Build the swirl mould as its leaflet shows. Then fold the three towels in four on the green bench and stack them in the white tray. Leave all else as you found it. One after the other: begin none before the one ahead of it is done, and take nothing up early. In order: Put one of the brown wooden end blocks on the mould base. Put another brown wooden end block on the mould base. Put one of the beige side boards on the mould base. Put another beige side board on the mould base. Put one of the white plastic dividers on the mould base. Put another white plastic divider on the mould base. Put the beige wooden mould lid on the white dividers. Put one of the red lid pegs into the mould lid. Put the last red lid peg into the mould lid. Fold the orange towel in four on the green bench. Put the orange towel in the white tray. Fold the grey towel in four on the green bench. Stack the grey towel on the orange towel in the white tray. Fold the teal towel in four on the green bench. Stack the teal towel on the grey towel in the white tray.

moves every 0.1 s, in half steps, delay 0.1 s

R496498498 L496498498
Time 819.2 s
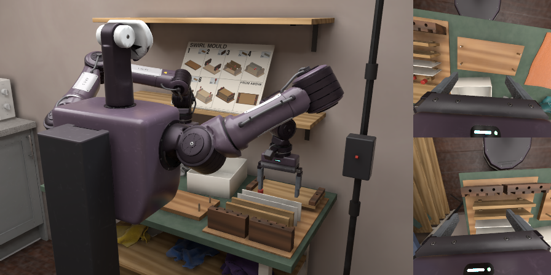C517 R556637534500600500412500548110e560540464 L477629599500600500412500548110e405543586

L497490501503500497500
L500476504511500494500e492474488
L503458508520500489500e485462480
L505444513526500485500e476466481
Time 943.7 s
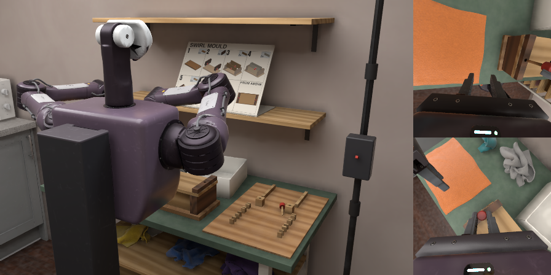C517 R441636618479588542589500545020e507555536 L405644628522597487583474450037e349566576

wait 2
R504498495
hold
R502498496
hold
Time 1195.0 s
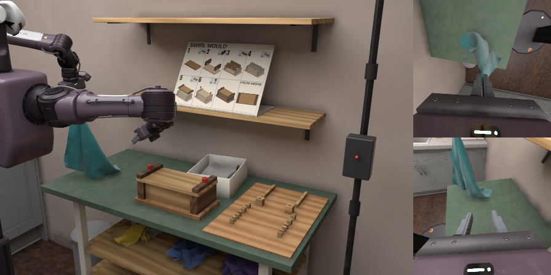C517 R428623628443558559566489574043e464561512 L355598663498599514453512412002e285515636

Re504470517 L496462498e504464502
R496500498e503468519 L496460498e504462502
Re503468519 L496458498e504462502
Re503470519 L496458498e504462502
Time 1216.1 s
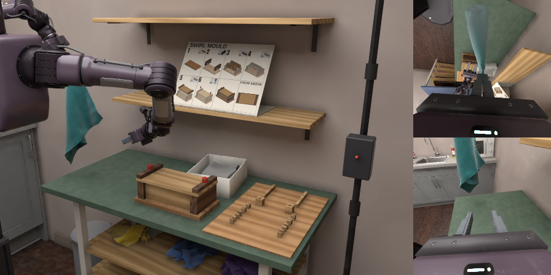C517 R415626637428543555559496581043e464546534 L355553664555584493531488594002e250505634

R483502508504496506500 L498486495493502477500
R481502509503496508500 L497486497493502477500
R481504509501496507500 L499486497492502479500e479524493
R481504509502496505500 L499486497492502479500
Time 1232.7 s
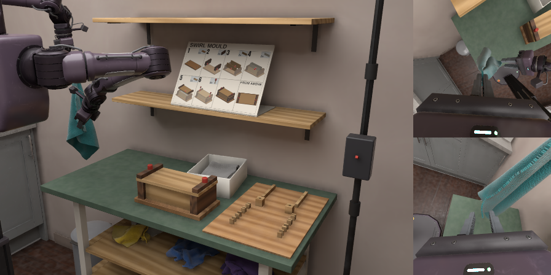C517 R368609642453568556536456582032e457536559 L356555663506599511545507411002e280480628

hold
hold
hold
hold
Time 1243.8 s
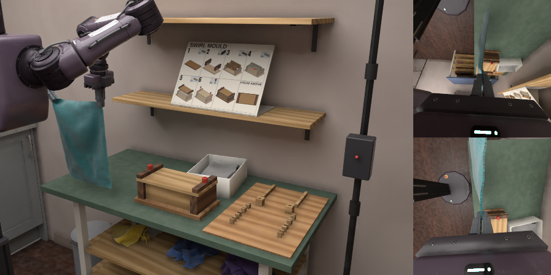C517 R398584610494599511548493587003e452501549 L344584640563572470548495588002e232531625

hold
hold
hold
hold
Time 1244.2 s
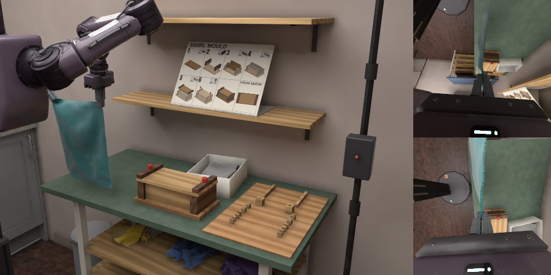C517 R398584610494599511548493587003e452501549 L344584640563572470548495588002e232531625

hold
hold
hold
hold
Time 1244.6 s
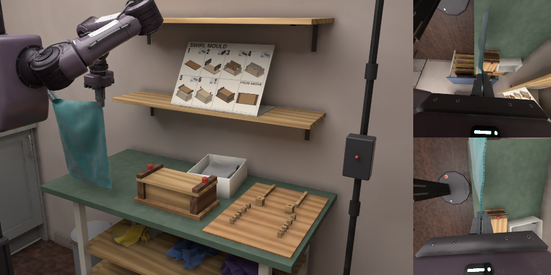C517 R398584610494599511548493587003e452501549 L344584640563572470548495588002e232531625

hold
R503510497 L501510498
R504524500 L502524501
R505534502 L505536504
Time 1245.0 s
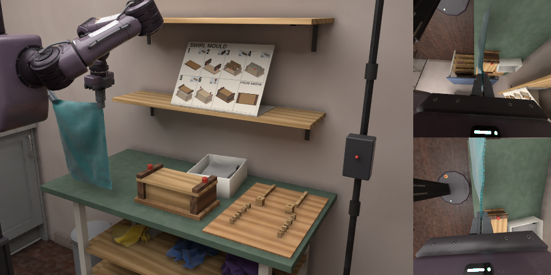C517 R398585610494599511548493587003e453502549 L344585640563572470548495588002e232531625

R508542508 L505542509500498500500
R510544513 L505544513500496500500
R511542516 L508540517497494501500
R512540516 L510538517495492502500
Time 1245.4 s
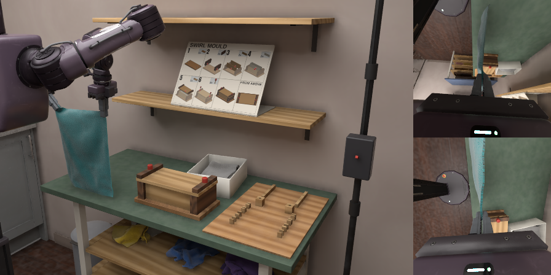C517 R400594613494599511548493588003e453506553 L345594642563572470547496588002e234531628

R513538519 L512538523495492502500
R515538522501500498500 L513538525497494503500e527504529
R516536524 L513536525496494505500e528510530
R517534525503500499500 L513534525494494504500
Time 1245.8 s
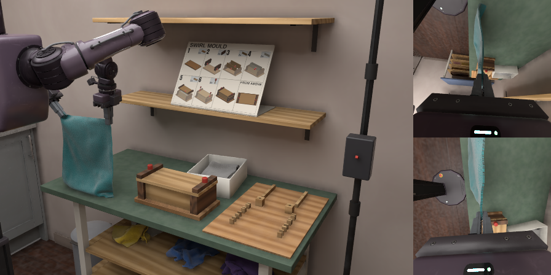C517 R402603618494599511548493588003e453510558 L348603648563572470543500590002e239531633

R517534525 L515534526495494502500
R517534525503500499500 L517532527497494503500
R517532527e493514521 L517532527497494503500
R517530527503500499500e490512522 L516530529497494501500
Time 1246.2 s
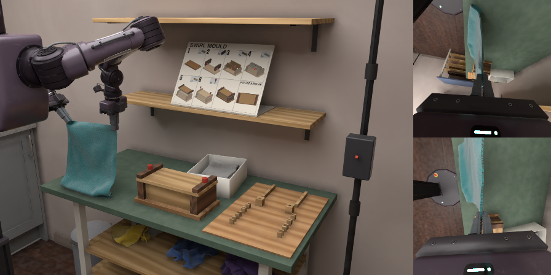C517 R407612626495599513548491588003e452514562 L351612655563572470539505592002e245532639

R517530527e490514522 L516530529497494501500
R518532528503500499500 L516530529497494503500
R518532528 L516532529497494503500
R518530528503500499500 L516532529497494501500
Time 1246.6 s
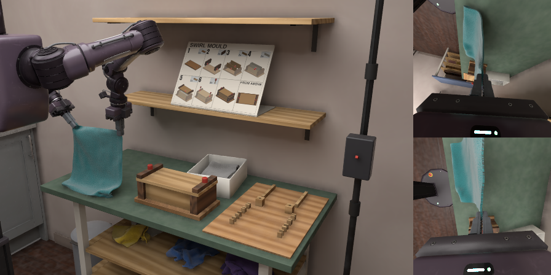C517 R410620633496599514547490588003e451517566 L355620663563572470535508593002e252534644

R517532527 L516532529497496501500
R517532525503500499500 L516530529
R518530528 L516530529499498502500
R518530528503500499500 L516530529499496502500e545510517
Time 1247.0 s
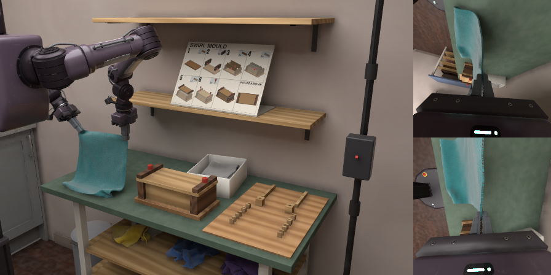C517 R414626639496599515547488587003e449522570 L358626669563571470533510594002e260537648

R518530528 L516530529497496501500
R518530528503500499500 L516528529
R519528530503500497500 L516528529499498502500
R518528528 L517528531
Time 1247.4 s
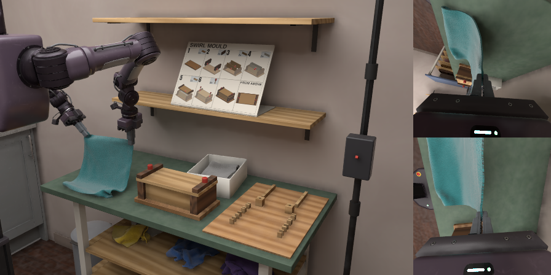C517 R418633646496599517547487587003e446527575 L362633676563571470531512594002e268540651

R518528528503502499500 L517528531
R519530530503502497500 L518528530500498500500
R518528528503500497500 L516528529
R517524525 L513526525
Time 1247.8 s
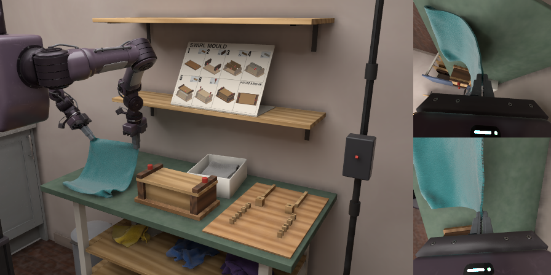C517 R422641654498598518547485587003e442532579 L366641684563571470530513594002e278545653

R515520522503500499500 L512520523
R512514516 L510514517
R509510508503500499500 L507508510
L503502503
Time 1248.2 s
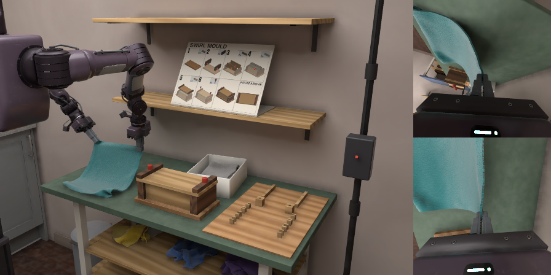C517 R425646660499598520547483587003e439536583 L369646690563571470530513594002e286550653

R502500496
hold
hold
hold
hold
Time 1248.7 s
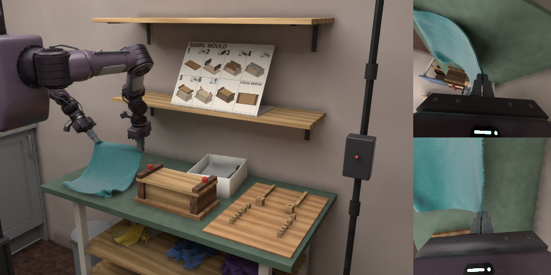C517 R425646660499598520547483587003e439537583 L369646690564571470530513595002e287551653

R501490498501500498500 L501490498
R502480501503500497500 L500480500
R504470502 L498470504501500503500
R504464502503502497500 L501466503
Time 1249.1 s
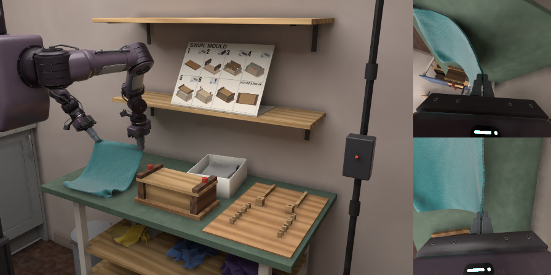C517 R425644661500598521546481587003e439536582 L369644691563571470530513595002e287550653

R504462502506502496500 L501462503
R502464501 L500462500
R503464499503500497500 L500462500
R503464499503500497500 L500462500
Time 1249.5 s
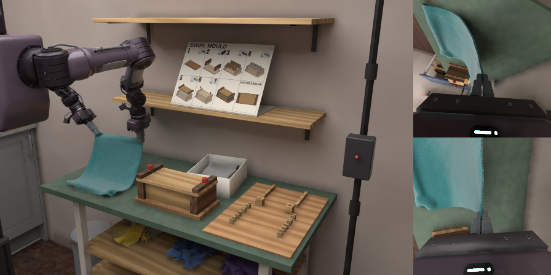C517 R426637662501597524547478586003e441531581 L370637692563572471530513595002e285545654

R501462498505500498500 L501462498
R502462496505500498500 L501462498
R502468496503500497500 L500466496
R502472496 L499470497
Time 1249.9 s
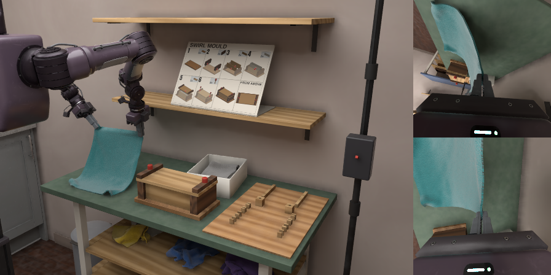C517 R426628662503596528546474585003e443526578 L370628693563572471530513595002e283541654

R502478496503500499500 L499478497
R501484498 L499484497
R501492498501500498500 L500492496
R502496496
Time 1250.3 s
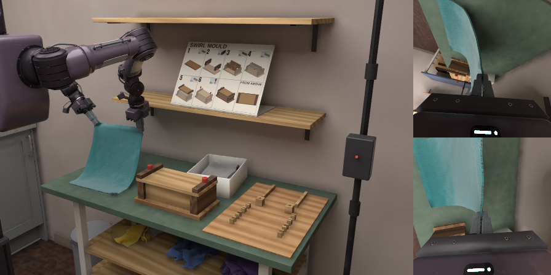C517 R426624662504596529546473585003e443524577 L370624693563572470530513595002e281538654

hold
hold
hold
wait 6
R500512496 L498510495503504499500
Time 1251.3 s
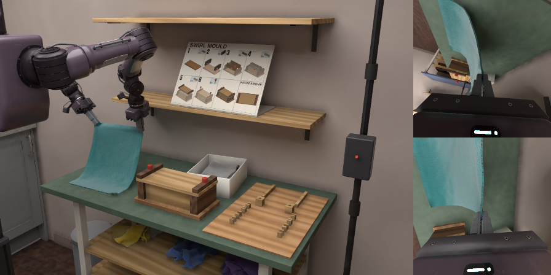C517 R426624662504596529546473585003e443524577 L370624693563572470530513595002e281538654

R499528493501502498500 L497524492505510498500
R496540489501502494500 L498538490510514498500
R494544489501502494500 L497542488513518495500
R493540486501502494500 L494538484514520493500
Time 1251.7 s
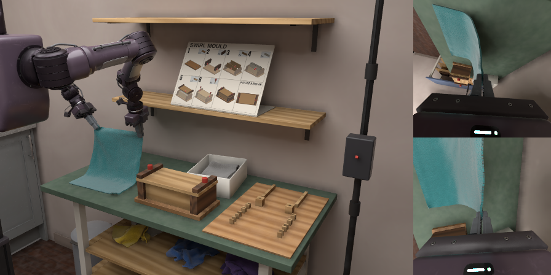C517 R425629661506596529546472584003e443526578 L370629692562572469537508593002e284540654

R492534483 L493530482512520492500e519512502
R491526481502500496500e502526501 L492524479514520493500
R492518479503500497500e510528493 L491518476517520492500
R491514476505500498500e507514494 L487514475517518492500
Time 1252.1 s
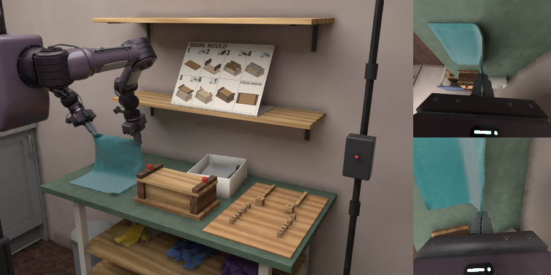C517 R423638658510595529546470584003e442531579 L368638688561572467552495585002e285542654

R488514473505500498500e506512496 L488512473517518492500
R486512472506500496500e507510494 L486512472517520492500
R486512472 L488510473517520490500e488510497
R487514475505500498500 L488514473517518492500e486516496
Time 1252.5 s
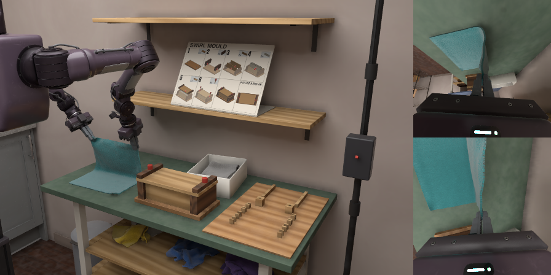C517 R421641653511594532545466583003e445533577 L366641683561572467562483576002e282542654

R489516475505500498500 L488516473515520491500e493516497
R490516474503500497500 L488514473515520491500
R490518474503500497500 L488516473517520492500
R489518475506500496500 L489516475517520490500e493514497
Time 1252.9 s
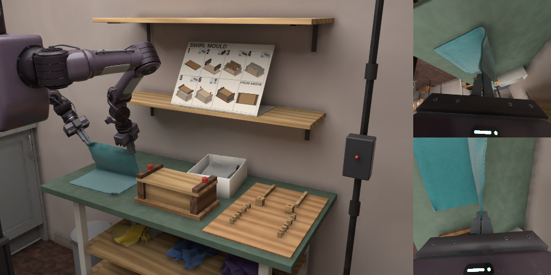C517 R418645648513593535544463582003e446535576 L363645677561572467572468562002e278544653

R487518475506500496500 L488518473517518490500e490518498
R487518475505500498500 L486520472517518492500e493514497
R487520475505500498500e506526492 L487518475517520492500e496516498
R489520475505500498500e508536486 L490518474517520492500
